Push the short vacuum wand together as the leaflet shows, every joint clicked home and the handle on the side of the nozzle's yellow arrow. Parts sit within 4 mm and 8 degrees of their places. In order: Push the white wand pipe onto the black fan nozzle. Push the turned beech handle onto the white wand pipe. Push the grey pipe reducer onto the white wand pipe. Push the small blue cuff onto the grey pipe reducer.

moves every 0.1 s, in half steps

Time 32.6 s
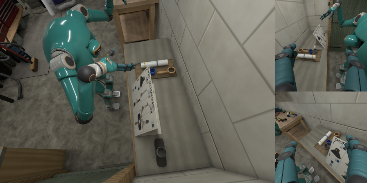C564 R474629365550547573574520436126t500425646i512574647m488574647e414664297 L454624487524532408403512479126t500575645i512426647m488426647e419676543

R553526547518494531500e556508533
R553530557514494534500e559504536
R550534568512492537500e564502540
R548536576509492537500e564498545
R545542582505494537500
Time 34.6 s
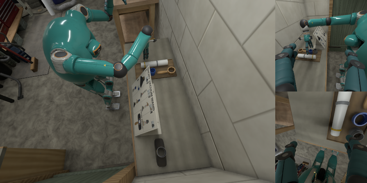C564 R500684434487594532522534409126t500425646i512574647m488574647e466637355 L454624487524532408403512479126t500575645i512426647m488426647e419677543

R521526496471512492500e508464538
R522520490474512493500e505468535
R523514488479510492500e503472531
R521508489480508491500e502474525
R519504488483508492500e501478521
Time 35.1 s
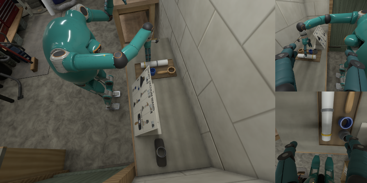C564 R506690431495599509513510401126t500425646i512574647m488574647e468629364 L454624487524532408403512479126t500575645i512426647m488426647e419676543

R515504490487506494500e501486516
R512500492492504495500e499488513
R507502496495502496500e500494507
hold
hold
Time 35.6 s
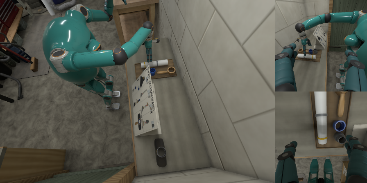C564 R510691429500600500509500400126t500425646i512574647m488574647e468627367 L454624487524532408403512479126t500575645i512426647m488426647e419677543

hold
hold
R499510498t500501500i500499500m500499500
R500522500t500510500i500490500m500490500
R502538499t500512500i500488500m500488500
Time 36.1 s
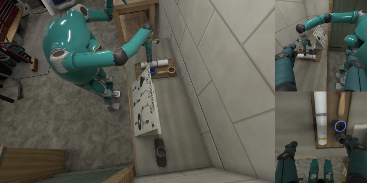C564 R510693429500600500509500400126t500428646i512571647m488571647e468628367 L454624487524532408403512479126t500575645i512426647m488426647e419676543

R500550500t500511500i500489500m500489500
R500556500t500508499i500490499m500490499
R500554500t500507500i500489500m500489500
R500542500t500506500i500496500m500496500
R500526500500502500500t500506500i500495500m500495500
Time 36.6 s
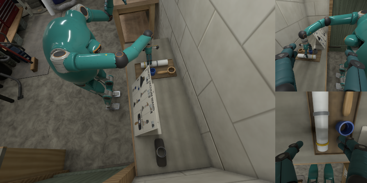C564 R510706429500600500509500400094t500442646i512554647m488554647e467635368 L454624487524532408403512479126t500575645i512426647m488426647e419677543

R500512500t500498500
R500506500t500510501i500487500m500487500
Rt500502500i500499500m500499500
Rt500506500i500496500m500496500
Rt500499499i500505500m500505500
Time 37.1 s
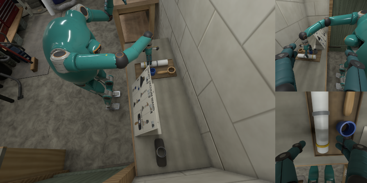C564 R510708429500600500509500400082t500449646i512548647m488548647e467636368 L454624487524532408403512479126t500575645i512426647m488426647e419676543

hold
R500500500t500502500i500496500m500496500
R500506500t500506500i500496500m500496500
R500514500
R499524498i500496500m500496500
R501532497i500496500m500496500
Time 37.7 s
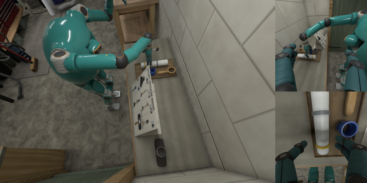C564 R510710429500600500509500400076t500453646i512546647m488546647e467638368 L454624487524532408403512479126t500575645i512426647m488426647e419677543

R501538497500498500500t500501500i500496500m500496500
R501540497t500502500i500495500m500495500
R499538498t500503500i500495500m500495500
R499536498t500504500i500495500m500495500
R502528499t500504500i500495500m500495500
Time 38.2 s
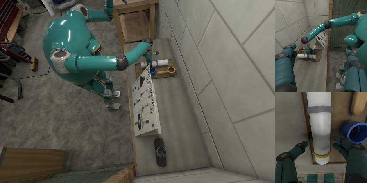C564 R509721428500600500510500400066t500456646i512539647m488539647e466643370 L454624487524532408403512479126t500575645i512426647m488426647e419677543

R502518499t500505500i500495500m500495500
Rt500505500i500495500m500495500
Rt500505500i500495500m500495500
R498500501t500505500i500495500m500495500
Rt500505500i500494500m500494500
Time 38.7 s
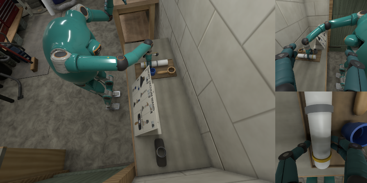C564 R510723428500600500510500400053t500463646i512533647m488533647e466645370 L454624487524532408403512479126t500575645i512426647m488426647e419676543

Rt500505500i500494500m500494500
R500500500t500505500i500499500m500499500
Rt500506499i500495499m500495499
Rt500519495i500485496m500485496
Rt500530489i500475492m500475492
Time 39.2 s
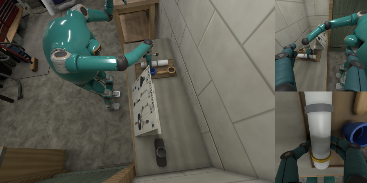C564 R509724428500600500510500400044t500468646i512529647m488529647e466645370 L454624487524532408403512479126t500575645i512426647m488426647e419677543

Rt500534486i500472490m500472490
R500498500t500535485i500472490m500472490
R500484500t500534486
R500468500
R500452500
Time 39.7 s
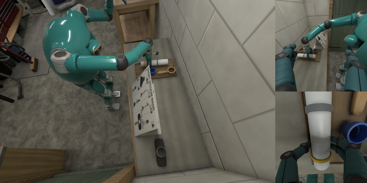C564 R509719428500600500509500400043t500469645i512529646m488528646e466643369 L454624487524532408403512479126t500575645i512426647m488426647e419676543

R499440498
R499424498499500498500
R497414492500500496500
R494400487500500493500
R492390479500502488500 L500500500
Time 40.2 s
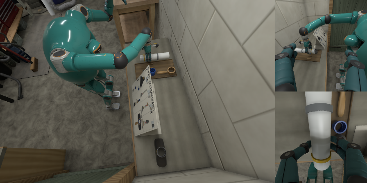C564 R509696426505600500509500400043t500469645i512529646m488528646e467630363 L454624487524532408403512479126t500575645i512426647m488426647e419677543

R489380476499502487500
R487378473499500487500
R489374471499500484500
R489376464501502483500
R490382452500502481500
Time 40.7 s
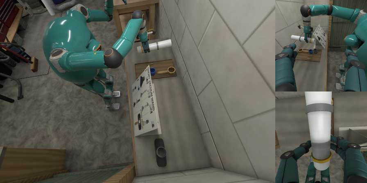C564 R507665418519598500508499400043t500469645i512529646m488528646e464611350 L454624488524532408403512479126t500575645i512426647m488426647e419677543

R492392436497502481500
R498404418499502479500
R501418405499502479500
R503438389499500479500
R506454380499500479500e436486403
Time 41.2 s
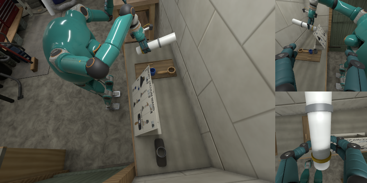C564 R507641395538593499506496400043t500469645i512529646m488528646e453600329 L454624488524532408403512479126t500575645i512426647m488426647e419677543

R510472375500502481500e431496406
R510482375498502482500e427506411
R511492372498502482500e420512416
R510492370499502479500
R507494370498504478500
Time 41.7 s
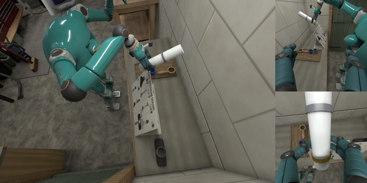C564 R511636356555583498504495400043t500469645i512529646m488528646e432601304 L454624487524532408403512479126t500575645i512426647m488426647e419676543

R505494371499504477500
R504494372498502475500
R501496371498502475500
R500496370499504472500
R498496371500504469500
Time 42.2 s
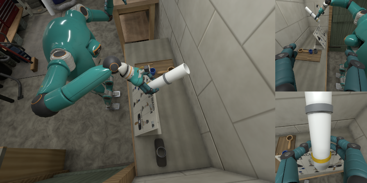C564 R512634320574567496499494400043t500469645i512529646m488528646e405604291 L454624487524532408403512479126t500575645i512426647m488426647e419676543

R497498372498504471500
R495498370500504469500
R495500370498504468500
R497506372497504466500e452500500
R498516373499506465500
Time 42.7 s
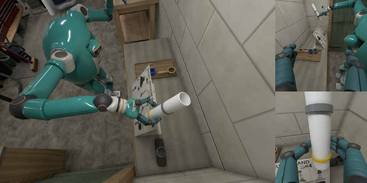C564 R512635285590543492494494400043t500469645i512529646m488528646e386603289 L454624487524532408403512479126t500575645i512426647m488426647e419677543

R501524376501506464500
R505542385500504467500
R510554401498504468500
R515566419498504471500
R517578434497506473500
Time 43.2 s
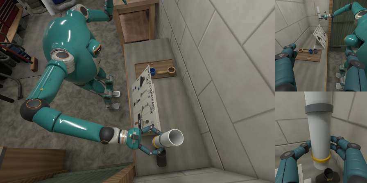C564 R515649258598515489489497401043t500469645i512529646m488528646e392607288 L454624487524532408403512479126t500575645i512426647m488426647e419676543

R520594454499504477500
R520602464500504481500
R515600476500502486500
R509590485500502488500
R505576490500502493500
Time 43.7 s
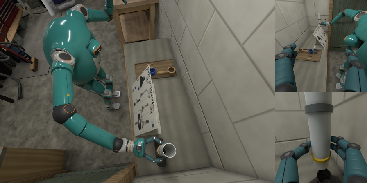C564 R519673250599502487487498401043t500469645i512529646m488528646e411625289 L454624487524532408403512479126t500575645i512426647m488426647e419676543

R501564494500502496500
R500548500
R500534500
R500518500
R500510500
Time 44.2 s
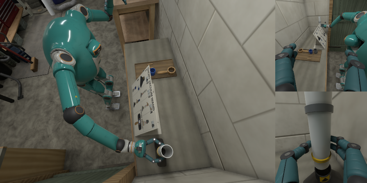C564 R519685250599500486486499401043t500469645i512529646m488528646e416635290 L454624487524532408403512479126t500575645i512426647m488426647e419676543

R500502500
hold
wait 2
R500502500
R500506500
R500508500
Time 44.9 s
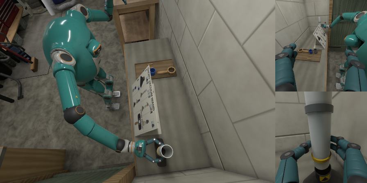C564 R519686250599500486486499401043t500469645i512529646m488528646e416636290 L454624487524532408403512479126t500575645i512426647m488426647e419676543

R501508497
R501510497
R500512500502500499500
R500510500
R502508499
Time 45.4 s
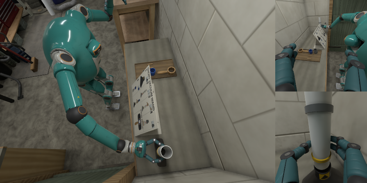C564 R519689249599499486486499401043t500469645i512529646m488528646e417639291 L454624487524532408403512479126t500575645i512426647m488426647e419676543

R502508499
R500510500
R499510498
R499508498
R500508500
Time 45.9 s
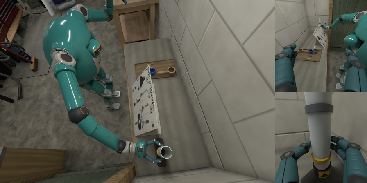C564 R519692249599499486486499401043t500469645i512529646m488528646e418641292 L454624487524532408403512479126t500575645i512426647m488426647e419676543

R500510500
R500508500
hold
hold
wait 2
R500506500
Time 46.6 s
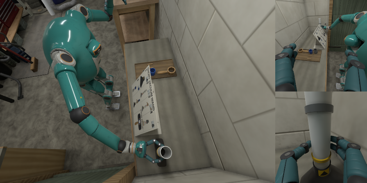C564 R519693249599499486486499401043t500469645i512529646m488528646e419643292 L454624487524532408403512479126t500575645i512426647m488426647e419676543

R500514500
R501518502
R501518502
R500518500
R500518500
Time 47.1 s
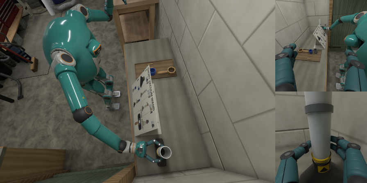C564 R519698249599499486486499401043t500469645i512529646m488528646e420647294 L454624487524532408403512479126t500575645i512426647m488426647e419676543

R500518500
R500518500
R498524501
R498528501
R498528501
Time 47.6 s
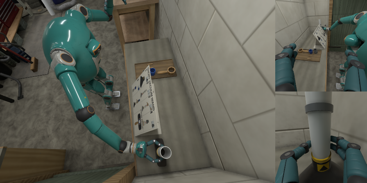C564 R519699249599497486486499401043t500469645i512529646m488528646e421651295 L453624488524532408403512479126t500575645i512426647m488426647e419676543

R498526501500500504500
R499518503
R499510503
R498504501
R498498501
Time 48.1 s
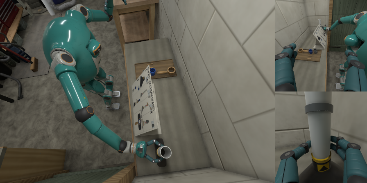C564 R519699249599498486486499401043t500469645i512529646m488528646e421650295 L454624488524532408403512479126t500575645i512426647m488426647e419677543

R498498501
hold
R500498500
hold
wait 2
R500506500
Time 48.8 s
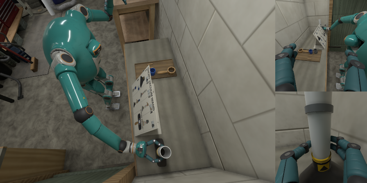C564 R519698249599499486486499401043t500469645i512529646m488528646e420648294 L454624487524532408403512479126t500575645i512426647m488426647e419676543

R500518500
R500526500
R498534501
R498540501
R498544501
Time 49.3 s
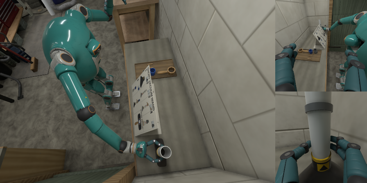C564 R519699249599496486486499401043t500469645i512528646m488528646e422653296 L453624488524532408403512479126t500575645i512426647m488426647e419676543

R498544501
R498546501
R498548501
hold
R499548503
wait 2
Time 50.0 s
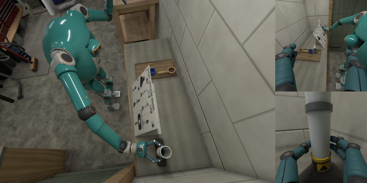C564 R519700249599495486486499401043t500468645i512528646m488528646e422655297 L453624488524532408403512479126t500575645i512426647m488426647e419677543

R498544501504500514500
R497540502505500518500
hold
hold
R498542504504500510500
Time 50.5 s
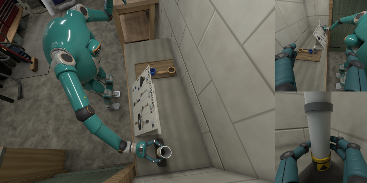C564 R519699249599499486486499401043t500468645i512528646m488528646e421651295 L453624488524532408403512479126t500575645i512426647m488426647e419677543

hold
hold
R497530502
R497518502
R497510502
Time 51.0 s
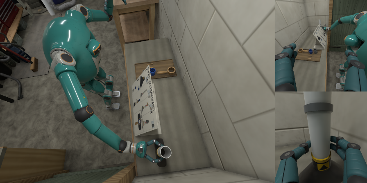C564 R519699249599501486486499401043t500468645i512528646m488528646e420649294 L454624488524532408403512479126t500575645i512426647m488426647e419677543

R498504504
R498502504
hold
R498504501
hold
hold
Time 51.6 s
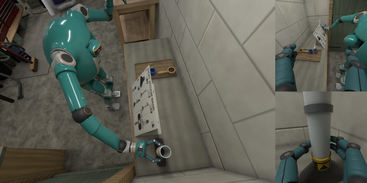C564 R519699249599503486486499401043t500468645i512528646m488528646e419646293 L454624487524532408403512479126t500575645i512426647m488426647e419676543

R500502500
R500498500
hold
hold
hold
R500502500t500518495i500486497m500486497
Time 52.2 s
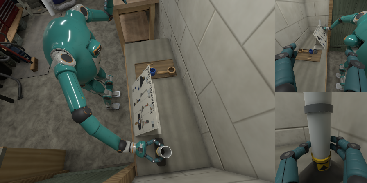C564 R519699249599503486486500401043t500468645i512528646m488528646e419646293 L454624487524532408403512479126t500575645i512426647m488426647e419676543

R500504500t500501500i500499500m500499500
Rt500499500i500501500m500501500
R497504499t500498500i500503500m500503500
Rt500497500i500504500m500503500
Rt500493500i500509500m500509500
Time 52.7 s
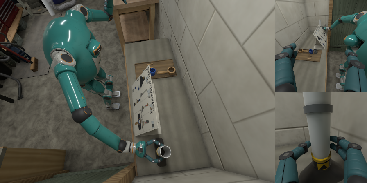C564 R519699249599503486486500401048t500465645i512531647m488531647e419646293 L454624487524532408403512479126t500575645i512426647m488426647e419676543

R489502502t500483500i500517500m500517500
R479500504t500478500i500523500m500523500
R468492506t500481500i500521500m500521500
R459486507
R454476506
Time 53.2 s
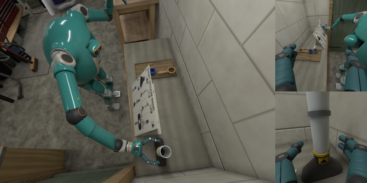C564 R512697250599503486486500401098t500441646i512556647m488556647e414640290 L454624487524532408403512479126t500575645i512426647m488426647e419676543

R455468507
R465470505
R477478505m500501500
R488488503
R494494502
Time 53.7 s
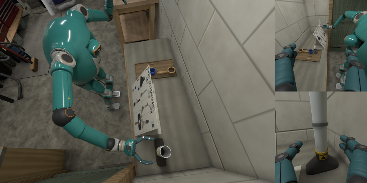C564 R504690251599503485485500401101t500440646i512558647m488558647e407630287 L454624487524532408403512479126t500575645i512426647m488426647e419676543

hold
hold
hold
R497488499
R496470500
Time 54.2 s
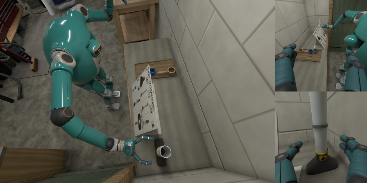C564 R503688251599503486486500401101t500440646i512558647m488559647e406629287 L454624487524532408403512479126t500575645i512426647m488426647e419676543

R493454500
R491444501
R489432502502498506500
R490418506503496512500
R490404511506492520500
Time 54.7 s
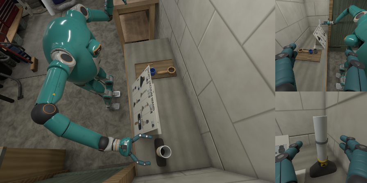C564 R501672252599508487487500401101t500440646i512558647m488559647e396615287 L454624487524532408403512479126t500575645i512426647m488426647e419676543

R490398518508490528500
R492410524508492528500
R498430534505494523500
R508444557505494518500
R514450581505494516500e474470514
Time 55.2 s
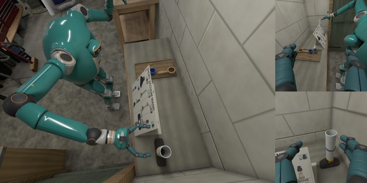C564 R501649263595531495493504400101t500440646i512558647m488559647e382600291 L454624487524532408403512479126t500575645i512426647m488426647e419676543

R521460603505492511500e479478511
R524468613504492507500
R520482599
R517492579501496502500
R516494573503494501500
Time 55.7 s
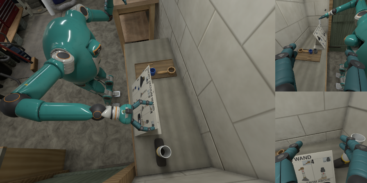C564 R506642289593536500498506400101t500440646i512558647m488559647e379600291 L454624487524532408403512479126t500575645i512426647m488426647e419676543

R517498579
R524498601503496501500
R530496618503496501500
R531498623501496502500
R534496623501496502500
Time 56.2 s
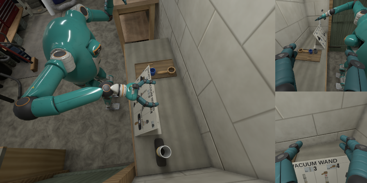C564 R512641319593537504501508400101t500440646i512558647m488559647e388605289 L454624487524532408403512479126t500575645i512426647m488426647e419676543

R535496622502498506500
R537498621503498508500
R540498622502498511500
R541498621502502515500
R545498619501504521500
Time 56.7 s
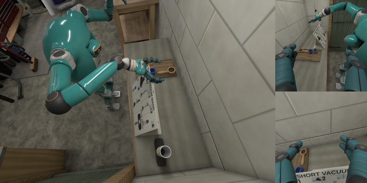C564 R523641352589546505500510400101t500440646i512558647m488559647e416606294 L454624487524532408403512479126t500575645i512426647m488426647e419676543

R551500617502506525500
R557504615500508531500
R558514613500508533500
R555530609499510532500
R549550604498510527500
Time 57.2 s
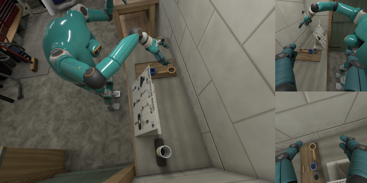C564 R537646383572569497489507401101t500440646i512558647m488559647e449606320 L454624487524532408403512479126t500575645i512426647m488426647e419676543

R541570595498508520500e572520609
R533586586499508513500e557530597
R527596575497508507500
R523608566496506505500
R520608558496506500500
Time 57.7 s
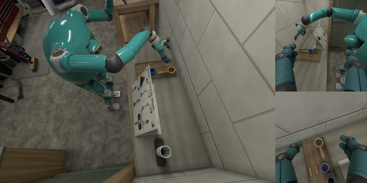C564 R544669403564576491482503402101t500440646i512558647m488559647e464616346 L454624487524532408403512479126t500575645i512426647m488426647e419676543

R517612549497506499500
R516608540497504499500
R516600528497502499500
R512594516499502498500e502546544
R512582507499502498500
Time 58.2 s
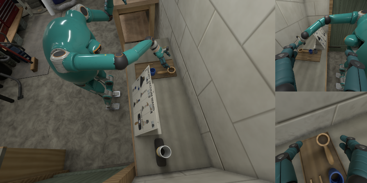C564 R548697412564576486478501402101t500440646i512558647m488559647e467632363 L454624487524532408403512479126t500575645i512426647m488426647e419676543

R512568500
R508558495
R507540493
R503526493
R501516497
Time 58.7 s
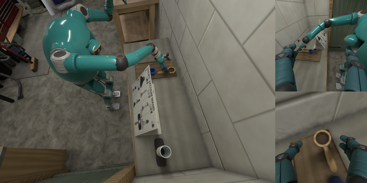C564 R550711411564576486478500403101t500440646i512558647m488559647e467640367 L454624487524532408403512479126t500575645i512426647m488426647e419676543

hold
hold
R503506498t500504500i500497500m500498500
R505512497t500505500i500496500m500496500
R510522496t500505500i500496500
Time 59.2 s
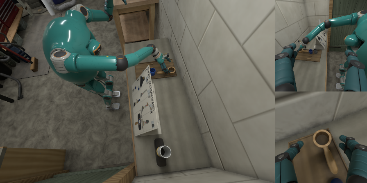C564 R551713411564576486478500402095t500444646i512556647m488556647e466642368 L454624487524532408403512479126t500575645i512426647m488426647e419676543

R515530493t500503500i500495500m500496500
R516536492t500502500i500495500m500496500
R517536494i500495500m500496500
R516536495t500502500i500495500m500496500
R515534493t500503500i500495500m500496500
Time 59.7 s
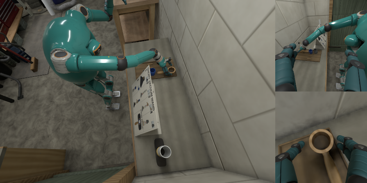C564 R555722409564576486478500402088t500446646i512550647m488552647e465649374 L454624487524532408403512479126t500575645i512426647m488426647e419676543

R511524495t500504500i500495500m500496500
R508516497t500504500i500495500m500496500
Rt500503500i500495500m500495500
R500510500t500503500i500495500m500494500
Rt500503500i500495500
